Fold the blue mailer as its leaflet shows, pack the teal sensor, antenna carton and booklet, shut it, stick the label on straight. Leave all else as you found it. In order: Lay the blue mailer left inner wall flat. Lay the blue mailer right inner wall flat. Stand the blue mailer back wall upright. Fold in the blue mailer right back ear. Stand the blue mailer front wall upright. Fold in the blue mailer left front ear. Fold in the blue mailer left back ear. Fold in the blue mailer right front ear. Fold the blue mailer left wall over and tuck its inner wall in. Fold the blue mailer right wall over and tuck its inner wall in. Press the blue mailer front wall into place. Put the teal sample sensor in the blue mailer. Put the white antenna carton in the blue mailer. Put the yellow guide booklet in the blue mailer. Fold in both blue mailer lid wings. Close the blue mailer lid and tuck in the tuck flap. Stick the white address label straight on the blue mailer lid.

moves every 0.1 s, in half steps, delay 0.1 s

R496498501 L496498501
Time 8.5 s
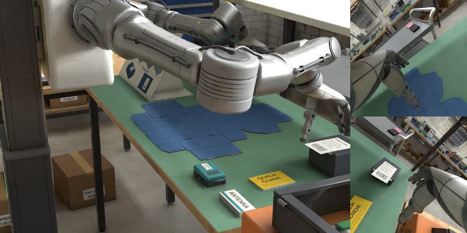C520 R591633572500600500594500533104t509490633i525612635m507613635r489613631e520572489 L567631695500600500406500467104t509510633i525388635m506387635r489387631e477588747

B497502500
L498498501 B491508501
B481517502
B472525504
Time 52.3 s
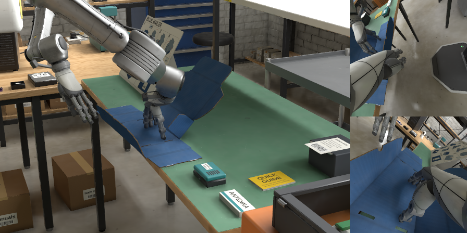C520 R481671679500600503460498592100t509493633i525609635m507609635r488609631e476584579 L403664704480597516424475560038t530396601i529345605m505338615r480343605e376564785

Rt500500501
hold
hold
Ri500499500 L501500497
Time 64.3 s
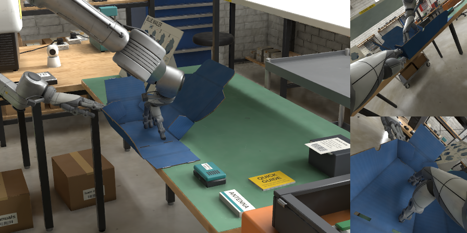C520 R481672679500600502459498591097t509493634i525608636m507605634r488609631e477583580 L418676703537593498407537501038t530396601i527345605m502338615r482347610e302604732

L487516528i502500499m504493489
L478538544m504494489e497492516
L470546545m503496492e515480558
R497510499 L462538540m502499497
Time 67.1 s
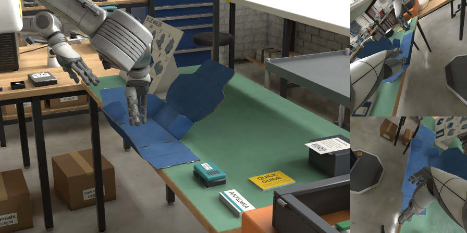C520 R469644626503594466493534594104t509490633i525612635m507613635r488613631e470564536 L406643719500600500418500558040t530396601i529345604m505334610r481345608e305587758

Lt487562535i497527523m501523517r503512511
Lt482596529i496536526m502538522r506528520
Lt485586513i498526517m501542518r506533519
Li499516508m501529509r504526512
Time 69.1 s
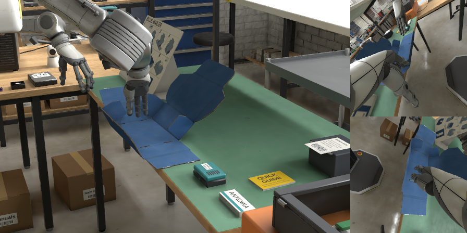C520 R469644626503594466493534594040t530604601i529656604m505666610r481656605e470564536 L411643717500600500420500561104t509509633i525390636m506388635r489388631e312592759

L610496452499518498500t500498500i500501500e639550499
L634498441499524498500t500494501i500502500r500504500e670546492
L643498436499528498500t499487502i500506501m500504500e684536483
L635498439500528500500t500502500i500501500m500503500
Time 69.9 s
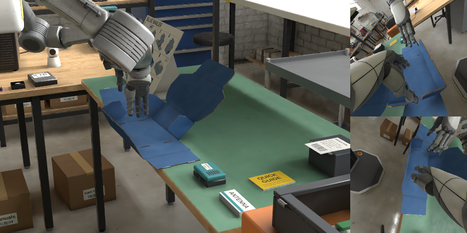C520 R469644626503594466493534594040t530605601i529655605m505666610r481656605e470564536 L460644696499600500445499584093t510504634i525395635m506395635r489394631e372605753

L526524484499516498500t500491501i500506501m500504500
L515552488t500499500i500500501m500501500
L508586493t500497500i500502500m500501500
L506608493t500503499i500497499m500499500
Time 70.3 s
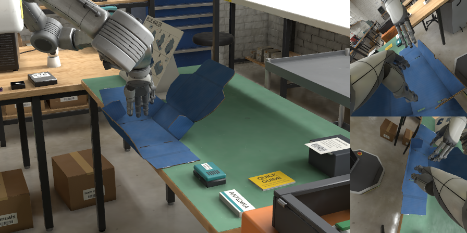C520 R469644626503594466493534594040t530605601i529655605m505666610r481656605e470564536 L468651692499600500456500590085t510499634i525398636m506398635r489395631e382606747

L501592497m500499500
L497548499i500498500
L496512501
hold
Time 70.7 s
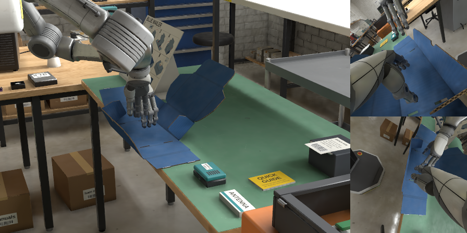C520 R469644626503594466493534594040t530605601i529655605m505666610r481656605e470564536 L468666691499600500456500590089t510501634i525396635m506397635r489396631e381609743

hold
hold
hold
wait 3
R478498465 L498506501
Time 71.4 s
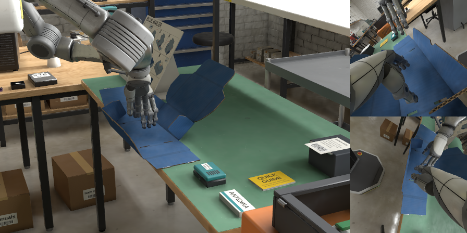C520 R469644626503594466493534594040t530605601i529655605m505666610r481656605e470564536 L468666691499600500455500590089t510501634i525396636m506397635r489396631e381609743

R456498429500498500500 L497514499
R444498408498498501500 L497518497
R445498410498498501500 L496518495
R447502411496498500500 L497518499
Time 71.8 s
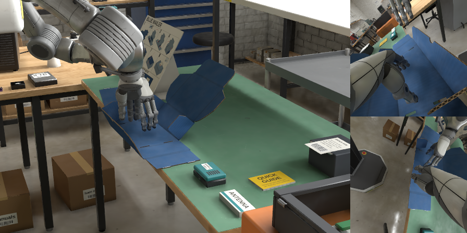C520 R462644615503594466492535594040t530605601i529655605m505666610r481656605e463560526 L468669691499600500455500590089t510501634i525396636m506397635r489396631e380609742

R450508418496496500500 L498516501
R466524449492492501500 L499512503
R487542483489490500500 L497512503
R504554511491492499500 Lm500499501
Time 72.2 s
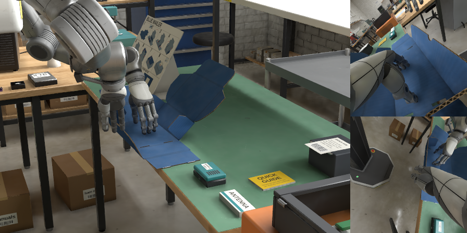C520 R453647598505592462488538592040t530604601i529655605m505666610r481656605e455556516 L468671691500600499456501590089t510501634i525396636m507397634r489396631e380610741

R510552520493494498500
R506534517
hold
R498498501500500500500 Lm499498502
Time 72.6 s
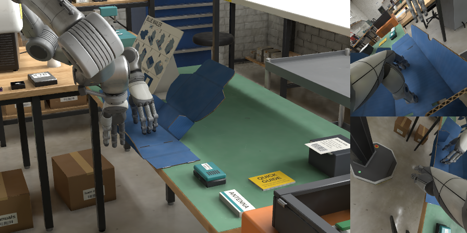C520 R455656601507591459485542590040t530604601i529655605m505666610r481656605e456563521 L468671691500600499455501589089t510502633i525396636m507397634r489396631e380610741

hold
hold
hold
Lt500500501
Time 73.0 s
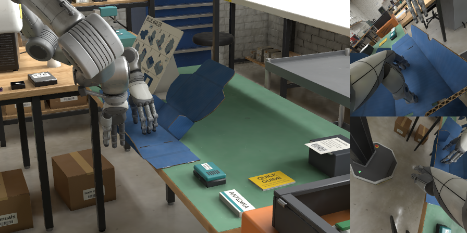C520 R455656601507591459485542590040t530604601i529655605m505666610r481656605e456563521 L468671691501600499456502590089t510502633i525396636m507397635r489396631e380610741

hold
R501500502 Lm499497502
Lm499497501
R499498503 Lt500498500i500501500m499499500
Lt500492501i500505501m500502500
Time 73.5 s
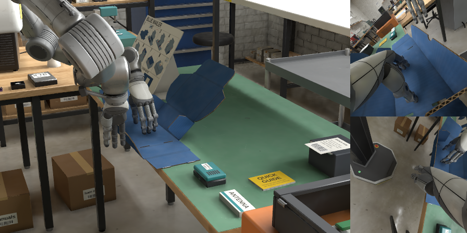C520 R455656601507591459485542590040t530604601i529655605m505666610r481656605e456563521 L468671691501600499456502590088t510502634i525396636m507397635r489396631e380610741

Lt500484501i500509501m500504500
R510514509500496500500 Lt500484501
R529544526500490500500 Lt500486501
R547546529500484500500 Lt500490500i499504500m499503500
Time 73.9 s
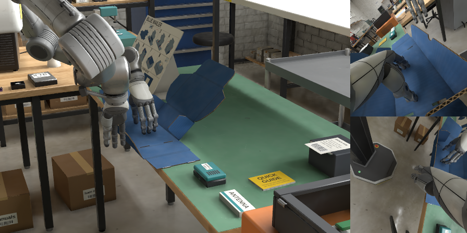C520 R455657601507591459484542589040t530604601i529655605m505666610r481656605e457564521 L468671691500600499455501590083t510498635i525401636m507398635r489396631e381610741

R559514521500484500500 Lt499495500i500501500m499501500
R561486514500486500500 Lt499497500i500499500
R554480518500490500500 L496512501t499499500m500500501
R546484526 Lt499500500i500498500
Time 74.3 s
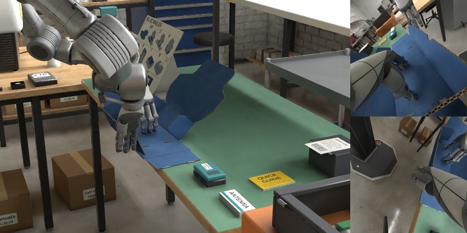C520 R468661606512591459474542587040t530604601i529655605m505666610r482656605e465563530 L468671691500600500456500590081t511497635i525401636m507398635r489396631e381610741

R539488535 Lt499501500m500499501
R533490541r499501499 Li500497500
R523492545r498501499 Lt499502500
R522492547 Li500498500
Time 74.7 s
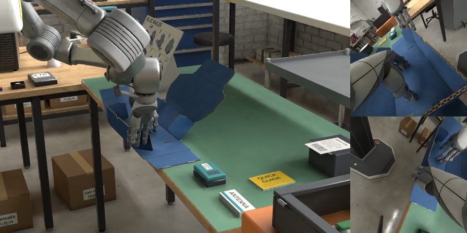C520 R476659613512591460473542586040t530604601i529655605m505666610r482656606e470564536 L468671690500600499455500589083t511498635i525399636m507399635r489396631e381610741

R524494547501500497500
R524498547r498501498
R517504551r500501499e523510545
R513508553m498501498e521514550 Lt500500499i500501500
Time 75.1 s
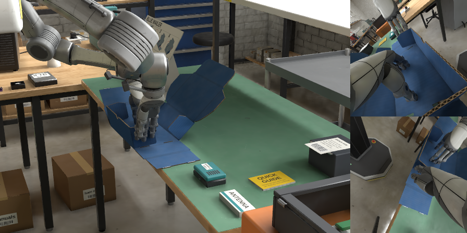C520 R481659622513591460473542586039t530604601i529655605m506664612r480656605e475566545 L468671690500600500455500589084t511498635i525397636m507399635r489396631e381610741

R509510552r501500501
R499510549i500502498m499501498
R484510542m500501499
R470512533i501502497 Lt499501501
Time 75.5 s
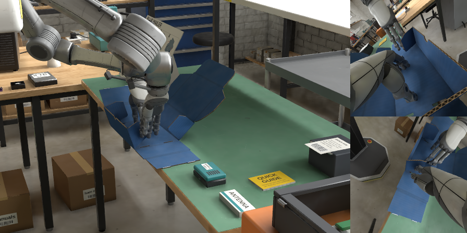C520 R482661633513591460473542587039t530604601i528654606m504665610r481657605e477570553 L468671691500600499455501589084t511498634i525398636m507399635r489396631e380610741

R461514521i501502497r500500499 Li500499500
R464514511 Lt499502500
R474510505r500500499
R497500499 Lt500501500i500501500
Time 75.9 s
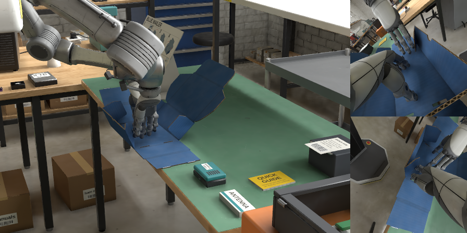C520 R475664637513591460473542587040t530604601i528656603m504666610r481657605e475575555 L468671690500600500455500589084t511498635i525397636m507399635r489396631e381610741

R524488491i501500500r500500501
R541468485 Lt500501500
R545444483i501499501 Li500499499
R541424483i501499501 Lt500502499
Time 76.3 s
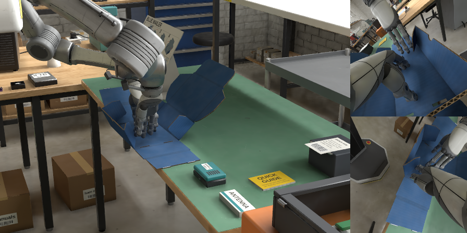C520 R479661635513591460473542587040t530604601i529656603m504666610r481657605e476572554 L468671690500600500455500589083t511498635i525398636m507399635r489396631e381610741

R534410483i500499501r500500499
R534428477508502505500r500501499
R539466466527502509500r500500499
R546502451544504514500
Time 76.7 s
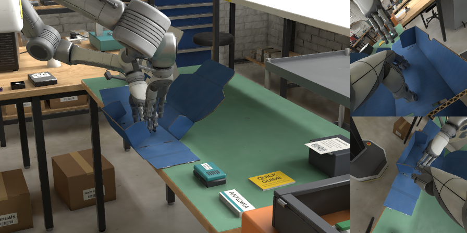C520 R488645631511593465473537589040t530604601i529655604m504666610r481657604e478557544 L468671691500600499455501589084t511498634i525397635m507399635r489396631e381610741

R552524434551504517500 Lt499502500
R556536421555506516500
R558542414555508516500e443532444
R544536430545508511500 Lm500497501
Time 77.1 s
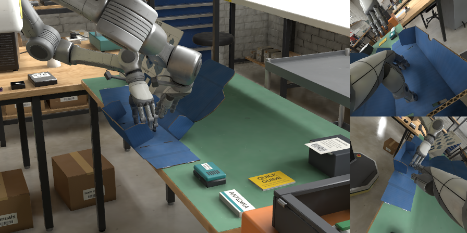C520 R497649620501600495472505596040t530604601i529655604m504666610r481656605e472553532 L468671690500600499455501589084t511499634i525397635m507399635r489396631e380610741

R522520462528504507500
R507508489
hold
hold
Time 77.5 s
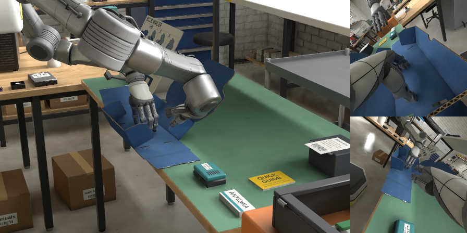C520 R503654612496598518476482595040t530604601i529655604m504666610r481656605e464561527 L468671690500600499455501589084t511499634i525397635m507399635r489396631e380610741

hold
hold
Rt499497503i500500501
Rt493471524i499497503m501497502r501499501
Rt485427535i497495504m501490504r503497502
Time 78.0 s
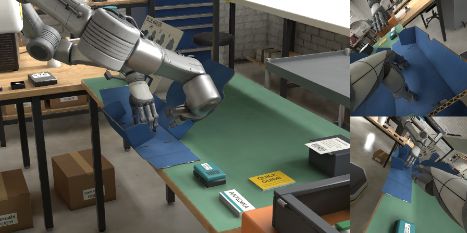C520 R503654612496598517476482595040t530604602i529655604m504666610r481656605e464561527 L468671690500600499455501589084t511499634i525397635m507399635r489396631e380610741

Rt480388523i496490506m502481504r505492503
Rt482385493i497494503m501482500r506492501
Rt489420479i499494502m501491497r505491501
Rt495461481i500497501m500496497
